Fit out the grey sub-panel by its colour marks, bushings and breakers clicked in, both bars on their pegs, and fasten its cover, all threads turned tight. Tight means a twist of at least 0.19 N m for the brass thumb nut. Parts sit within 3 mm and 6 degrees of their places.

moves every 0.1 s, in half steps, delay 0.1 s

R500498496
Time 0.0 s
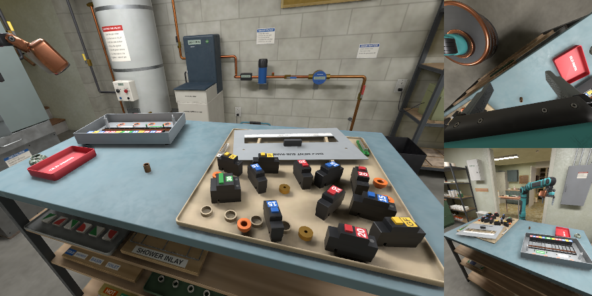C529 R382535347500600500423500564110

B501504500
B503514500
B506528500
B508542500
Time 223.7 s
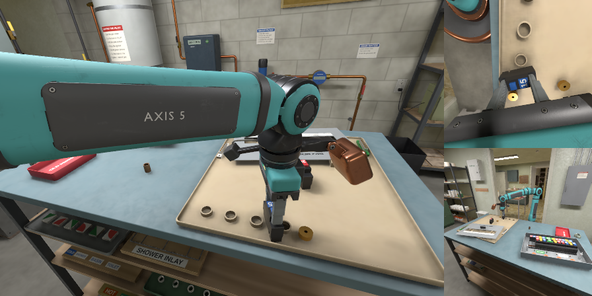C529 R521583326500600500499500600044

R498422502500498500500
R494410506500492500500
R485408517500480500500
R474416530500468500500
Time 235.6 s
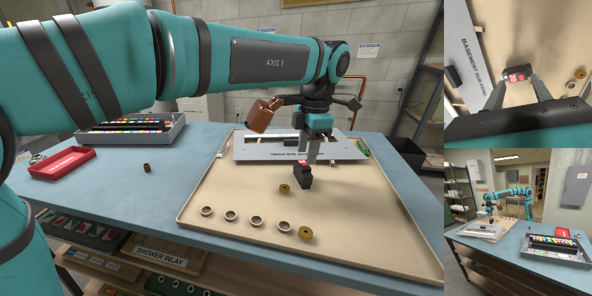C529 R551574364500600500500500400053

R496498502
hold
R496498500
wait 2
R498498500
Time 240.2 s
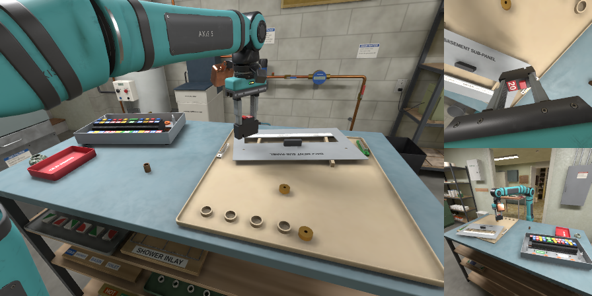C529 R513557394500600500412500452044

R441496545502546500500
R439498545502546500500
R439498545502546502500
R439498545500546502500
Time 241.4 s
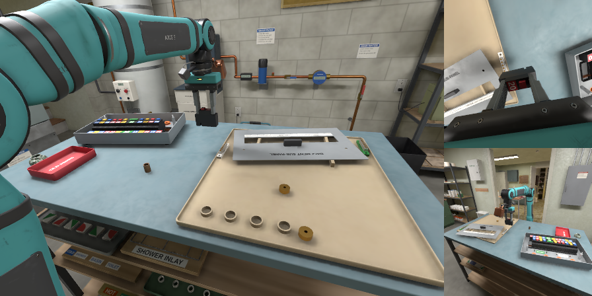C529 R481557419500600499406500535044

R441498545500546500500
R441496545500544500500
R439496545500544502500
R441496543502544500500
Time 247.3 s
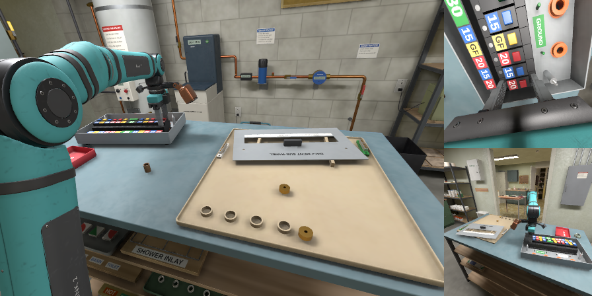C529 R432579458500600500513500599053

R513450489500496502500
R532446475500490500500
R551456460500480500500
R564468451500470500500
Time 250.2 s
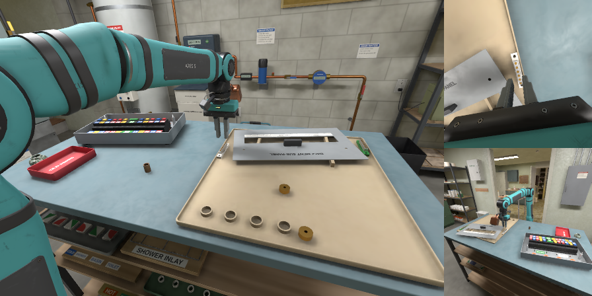C529 R496579412500600500406500533019

R500550500
R500556500500498500500
R500548496
R500534496
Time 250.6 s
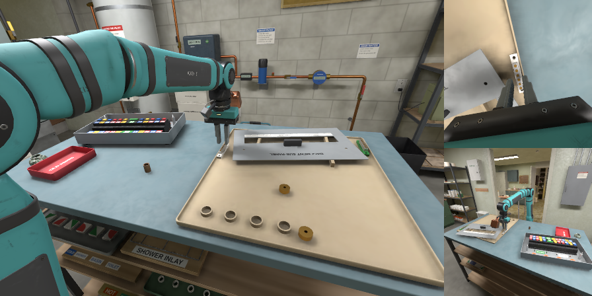C529 R496587413500600500405500532019

R500516496
R500506498
hold
R500498498500500500481
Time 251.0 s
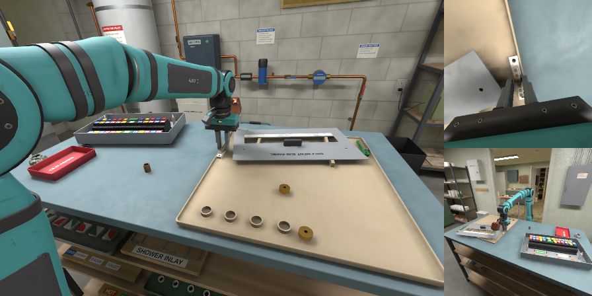C529 R496591413500600500405500532019

hold
hold
hold
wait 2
R500476498
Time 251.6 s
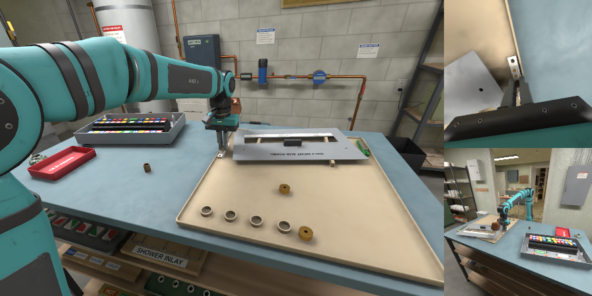C529 R496591413500600500405500532009

R498452498
R494416500
R485394507500502500500
R464390521500506500500
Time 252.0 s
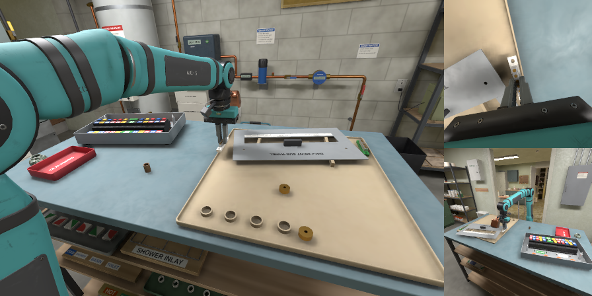C529 R495582413500600500405500532009

R437404535500512500500
R412436549500516500500
R396462558500522500500
R389484563500528500500
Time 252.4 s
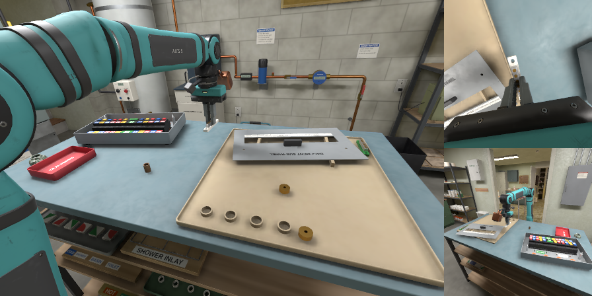C529 R484567419500600500408500539009

R387492565500534502500
R387496563502538502500
R387498565502542502500
R387498563502544500500
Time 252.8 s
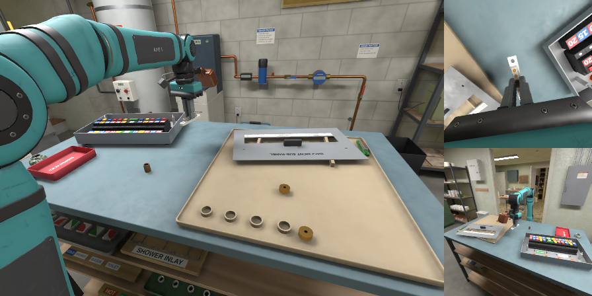C529 R464566431500600500418500558009

R387498563500544500500
R387498563500544500500
R387498563500544502500
R387496563500544502500
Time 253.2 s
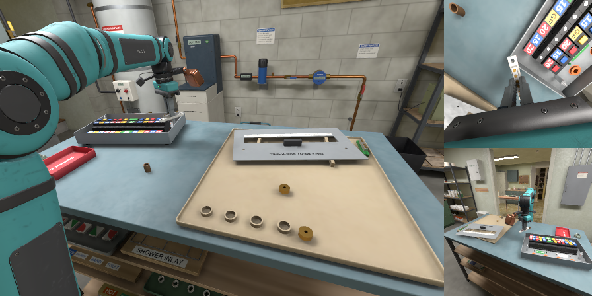C529 R443566443501600500437501578009

R387496563500544502500
R387498563500544500500
R389498563500544500500
R389498563502544500500
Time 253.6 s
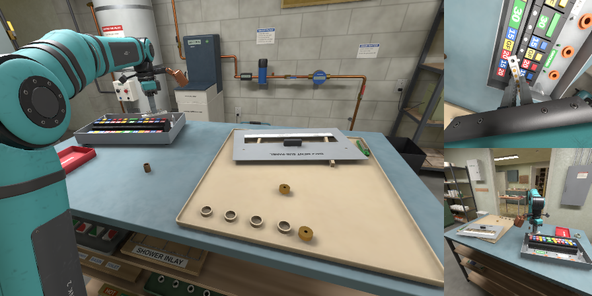C529 R423566455501600499461501592009

R389496563502544502500
R387496563500542502500
R387498563500540502500
R387502563500536502500
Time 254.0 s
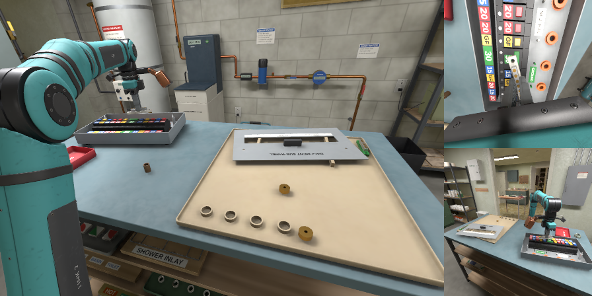C529 R403566467500600500487500599009

R389504561500532500500
R396510556500528500500
R408518552500522500500
R437526535500514502500
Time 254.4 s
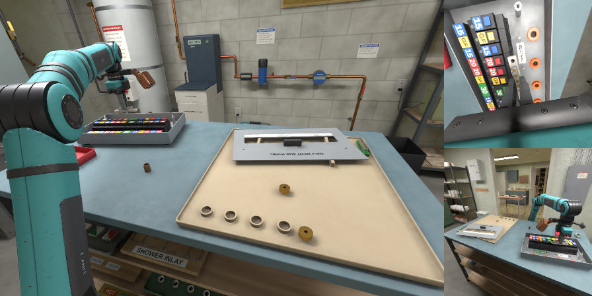C529 R383568478501600499507500600009

R463524519500508502500
R484516505
hold
hold
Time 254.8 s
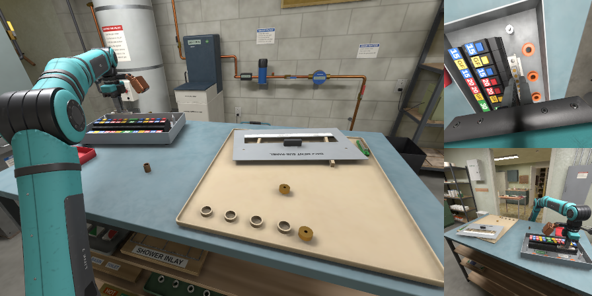C529 R376572482500600499512501599009

R502496498
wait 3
R500510496502502500500
R500526496
R500550496
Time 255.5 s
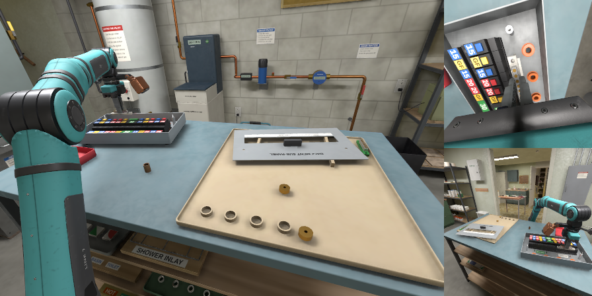C529 R376572482500600500512500599009

R500564498
R500562498
R500546498
R502532496
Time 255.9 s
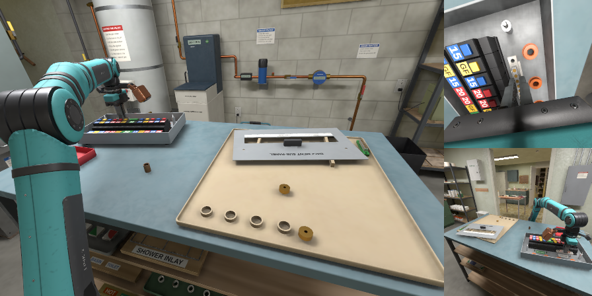C529 R376583482500600500513500599009

R502526498
R502526498
R500526498
R500520498
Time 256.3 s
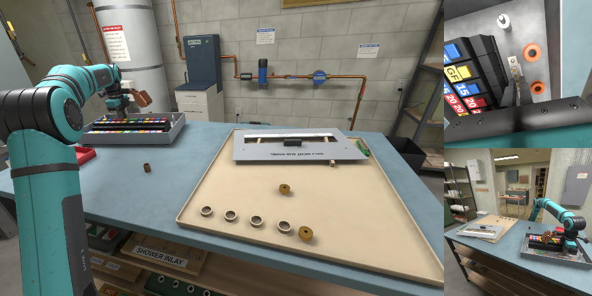C529 R376588482500600501513499599009

hold
hold
R500504498
R500498498498500500510
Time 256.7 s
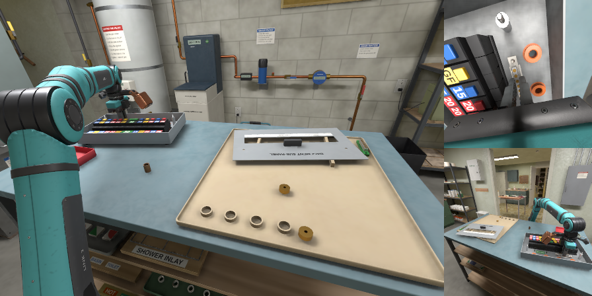C529 R376589482500600501513500599009

R500496498
hold
hold
R502490496
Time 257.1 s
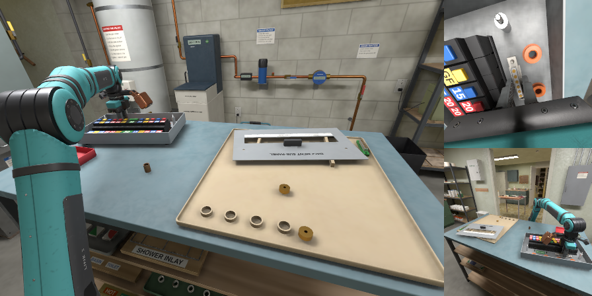C529 R376589482500600499513501599019

R502472496
R502446498
R502418496
R509408493
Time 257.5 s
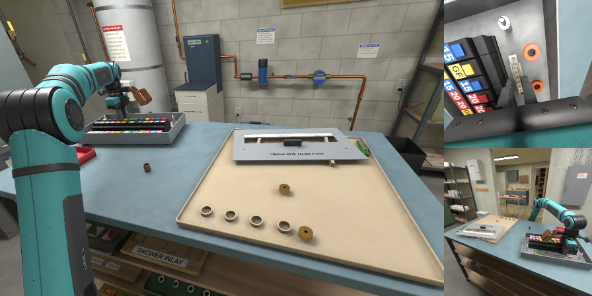C529 R376583482500600500513500599019

R539416483
R574436472500498500500
R605460461
R621478454500496500500
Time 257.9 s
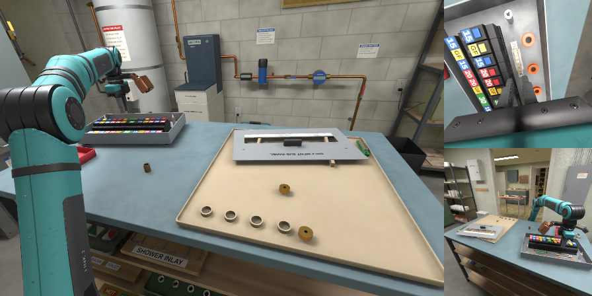C529 R384570479500600499512501599019

R627490452500494500500
R629494452502490500500
R629496454502488500500
R629496452500488498500
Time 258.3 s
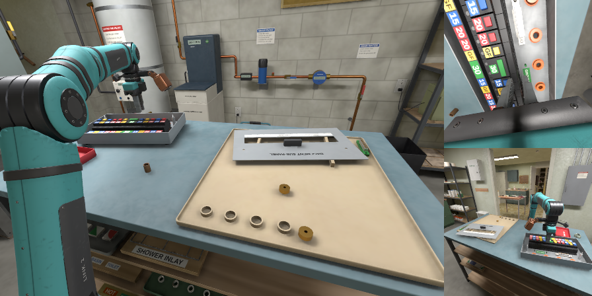C529 R407569471499600500508500600019

R629496452500486498500
R629498452500486498500
R629496452500482500500
R629498454500482498500
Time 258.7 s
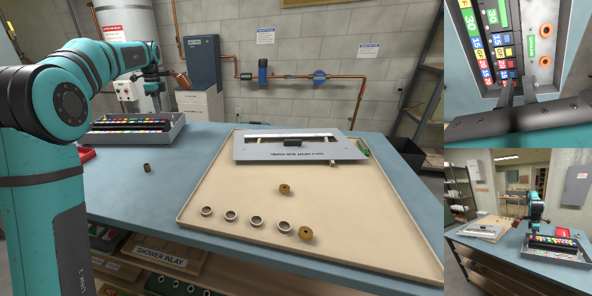C529 R430569463499600500499500600019

R629496454500478498500
R627498454500478498500
R627496452500476500500
R629498452500474500500
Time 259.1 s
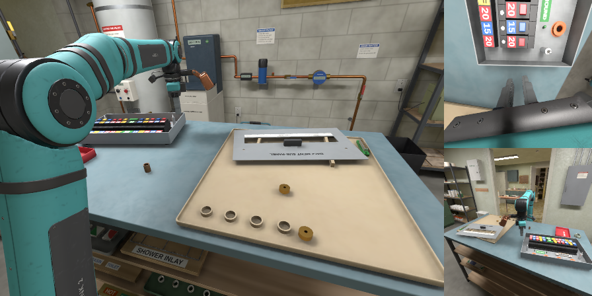C529 R453569456499600500486500599019

R629498452502472498500
R629500454502470498500
R627500452500468498500
R629502452500466500500
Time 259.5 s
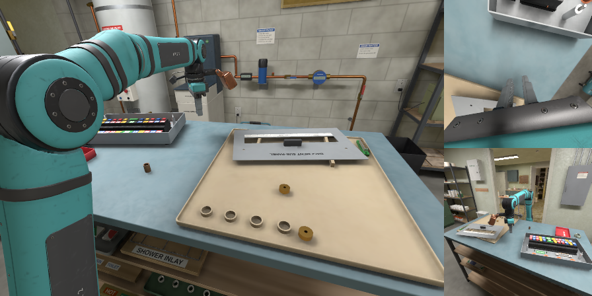C529 R476569448500600500468500595019

R629502452500464500500
R629502452500464498500
R627504454500464498500
R627504454500464498500
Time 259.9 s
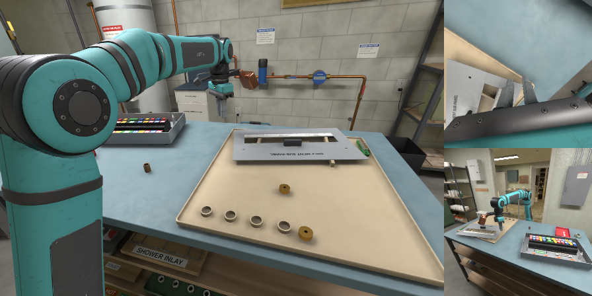C529 R499570440499600500448500585019

R627506454500464500500
R629506452500464500500
R629508452500466500500
R629506452502468498500
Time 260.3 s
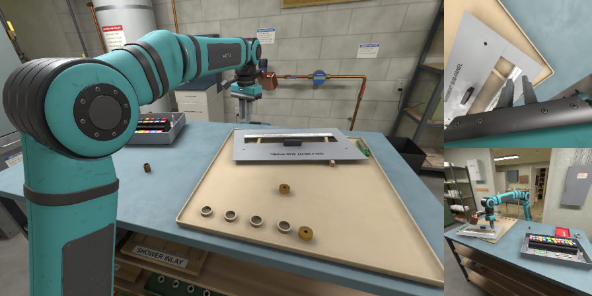C529 R522572432499600499430500572019

R627506452502472498500
R627508454500474498500
R627508454500474500500
R627508454500476500500
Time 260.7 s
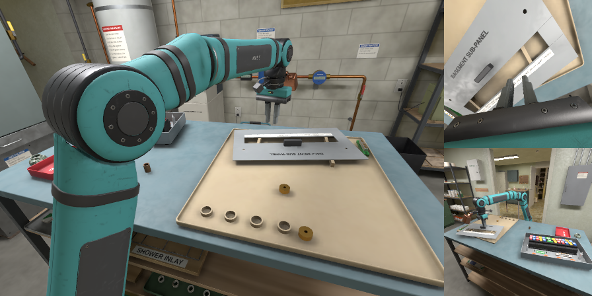C529 R545573424500600500418500558019

R627508454500478500500
R627508454500480498500
R627508454500482498500
R627506454500482498500
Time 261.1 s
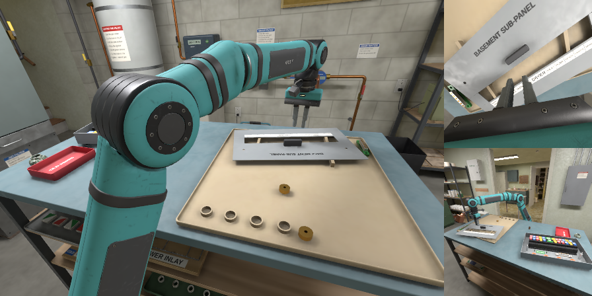C529 R568575416499600500411499546019

R627506454500484498500
R625508454500486498500
R625508454500490500500
R623508454500490500500
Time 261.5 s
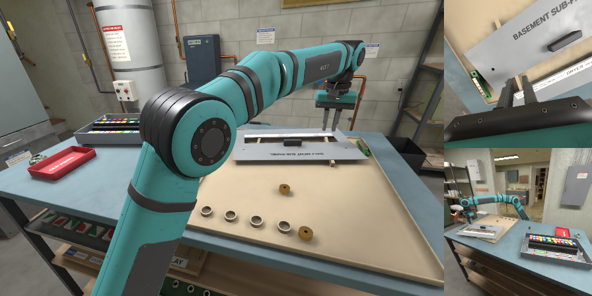C529 R591577408500600500407500537019

R619508456
R607508459498494498500
R582504469500496498500
R555502480
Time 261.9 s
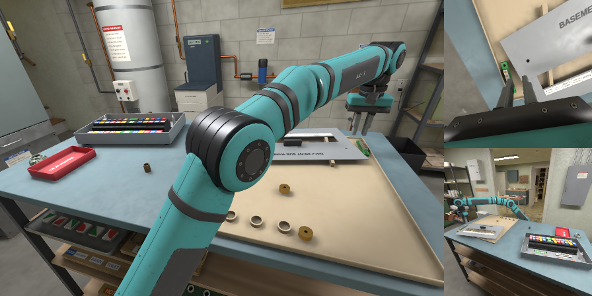C529 R612579401499600500406499533019

R525498490
hold
R498496500
hold
hold
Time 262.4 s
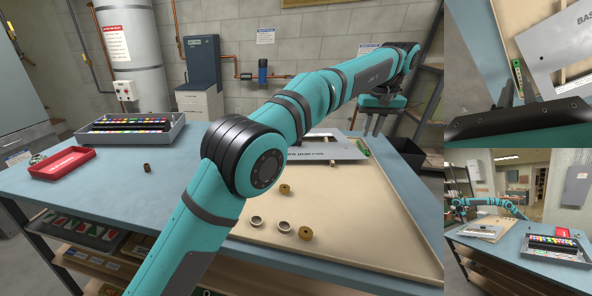C529 R618579399500600500405500532019

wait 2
R494496500
R494496502
R494496502
hold
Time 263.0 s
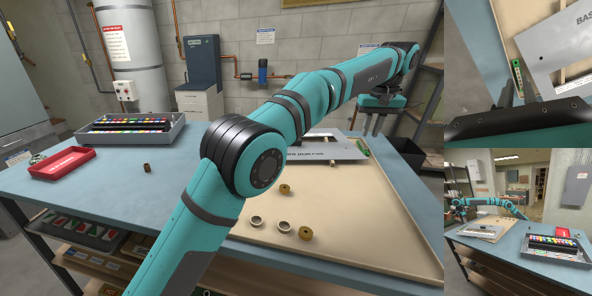C529 R617579399500600500405500532019

hold
R496512506
R497530510
R499548510
R498554504
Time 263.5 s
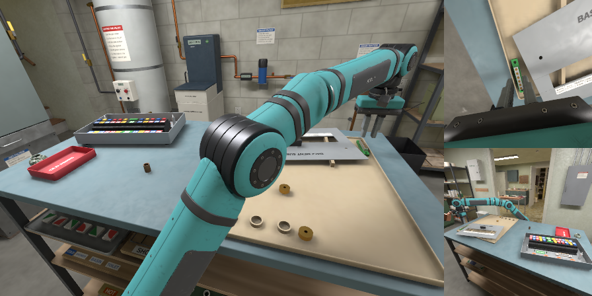C529 R617581400500600500405500532019

R498546500
R496536498
R496518500
R498506500
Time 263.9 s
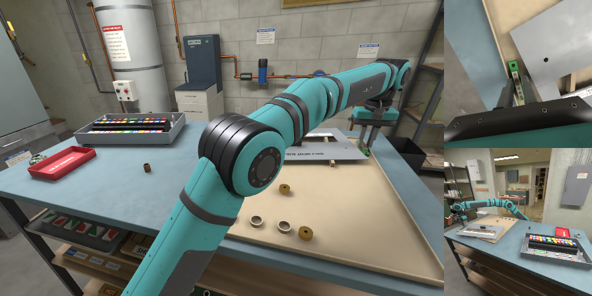C529 R617590401500600500405500532019

hold
R498498498500500500481
hold
hold
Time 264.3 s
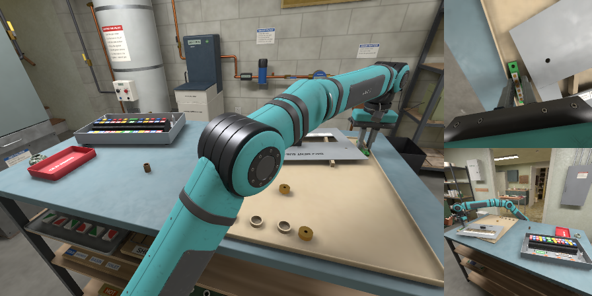C529 R617592401500600500405500532010

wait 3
R498474500
R496448500
R490410503
R479388508
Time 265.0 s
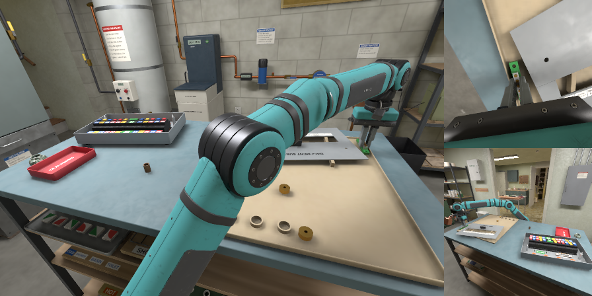C529 R617588401500600500405500532009

R449388518500502500500
R420406528498504500500
R391438539498506500500
R377464546500508500500
